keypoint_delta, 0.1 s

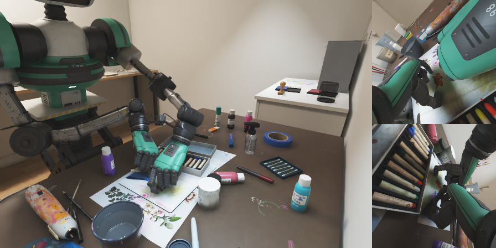R -141 400 558, -29 91 -29, 70 0 -71, 0, tips 19 36 106, 19 53 108, 6 45 63, -11 43 56, -22 42 51. L -61 399 497, -1 100 -2, 57 3 82, 36, tips 14 -12 111, 15 -83 114, 6 -44 74, -10 -40 66, -22 -39 60. Base. Camera 406, 0 37 93, 100 0 0

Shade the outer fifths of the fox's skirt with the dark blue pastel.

R504501487496501504503501498t501517491i504483485r500500500l500500500 L499512500505499509500502502t500501501i501496502m500500500r500500500l500500500 B500500500
